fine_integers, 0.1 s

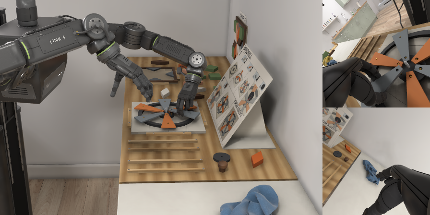R 451 -278 321, 0 0 -100, 100 0 0, 81, tips 13 -10 103, 18 89 104, 3 90 105, -11 90 102, -24 88 86. L 546 242 47, 0 0 -100, 32 95 0, 30, tips 13 -17 104, 20 -58 105, 6 -61 105, -9 -35 47, -18 -35 42. Base. Camera 693 -1381 787, -13 90 -41, 99 15 1
45092,-27822,32087,-22196,-22217,-23,8060,1257,-1038,10328,1774,8901,10426,331,8963,10528,-1054,8991,10217,-2367,8784,8576,54633,24163,4654,5055,30984,-47,3028,1325,-1686,10426,2048,-5843,10544,566,-6106,10500,-869,-3536,4705,-1828,-3491,4245,0,0,0

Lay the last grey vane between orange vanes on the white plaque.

45096,-27820,32085,-22199,-22220,-16,8060,1252,-1034,10329,1776,8898,10428,330,8961,10528,-1056,8989,10218,-2367,8783,8577,54638,24040,4083,5142,30961,-275,1530,1434,-2993,10138,1963,-5175,10404,531,-5478,10308,-886,-3551,4696,-1794,-3494,4230,4,-4,0
